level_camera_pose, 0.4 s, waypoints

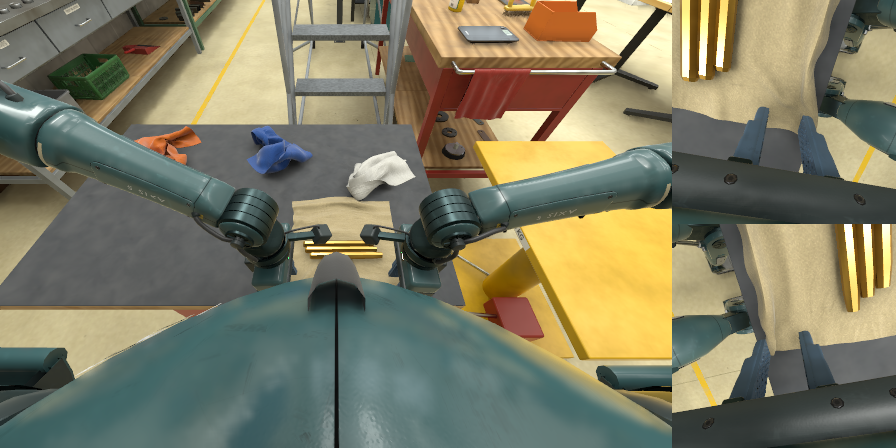R 117 463 191, -12 99 0, 1 0 100, 31. L -91 466 197, 10 100 1, 0 1 -100, 32. Base. Head 0 54. Camera 1299, 0 81 58, 100 0 0
R529616298488599500501500600031 L477616299510600501500501400032 B500500500 E500500

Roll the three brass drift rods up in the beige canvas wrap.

R530621296487599500501500600031 L477622295
